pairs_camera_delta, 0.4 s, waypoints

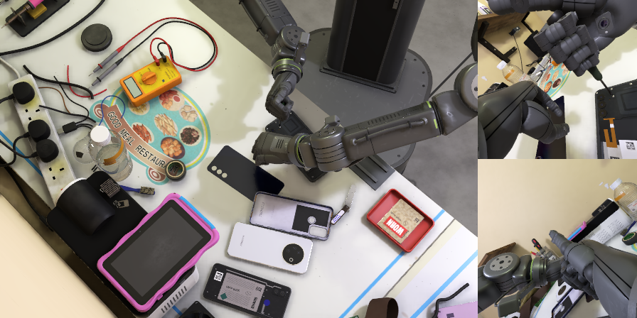R 118 -78 1390, 51 77 -39, -86 40 -32, 0, tips 59 78 67, 19 36 49, 5 34 44, -10 33 39, -23 30 41. L 58 -10 1460, -17 32 93, 93 37 4, 6, tips 13 -26 104, 13 -53 105, 6 -37 63, -8 -34 55, -18 -33 50. Base. Camera 1380, -3 -39 -92

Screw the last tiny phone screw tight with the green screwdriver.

R: position x=-23 y=+10 z=+0 rotation rx=+0.5 ry=+11.2 rz=+25.5 thumb thumb_x=-5 thumb_y=+3 thumb_z=+0 index index_x=-1 index_y=+2 index_z=-2 middle middle_x=+0 middle_y=+2 middle_z=+1 ring ring_x=+0 ring_y=+2 ring_z=+0 little little_x=+0 little_y=+1 little_z=-1 | L: position x=+0 y=+0 z=+0 grip=-1 thumb thumb_x=+0 thumb_y=+0 thumb_z=+0 index index_x=+0 index_y=+1 index_z=-1 little little_x=+0 little_y=+0 little_z=+0 | base forward=+0 left=+0 turn_left=+0.0
